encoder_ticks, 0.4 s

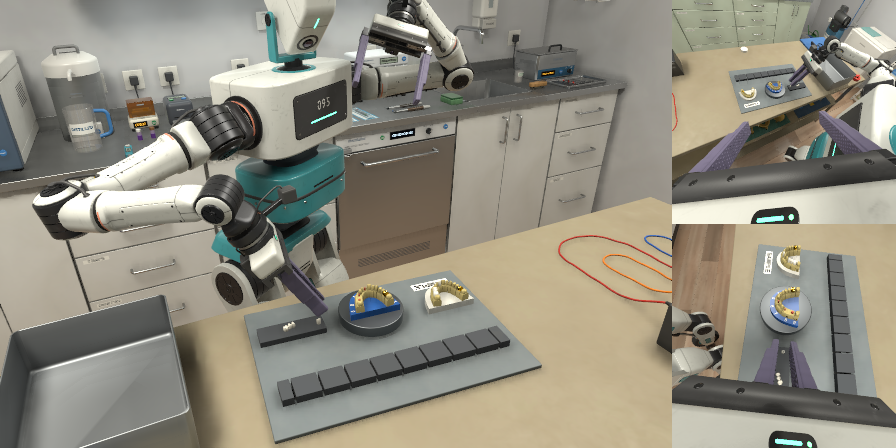R joints 129 109 -124 127 -83 70 -27, 367 -348 65, 36 39 -85, 74 -67 0, 20. L joints 90 44 -29 132 -64 89 49, 280 57 347, 20 -71 -68, -79 -53 31, 128. Torso joints 355. Camera 812 -907 594, -51 72 -46, 83 56 -4
3513,3284,634,3498,1100,2850,1738,20,3067,2552,1719,3548,1322,3057,2611,128,355

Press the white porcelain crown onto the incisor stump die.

3508,3282,630,3498,1094,2842,1739,20,3067,2552,1719,3548,1322,3057,2611,128,355
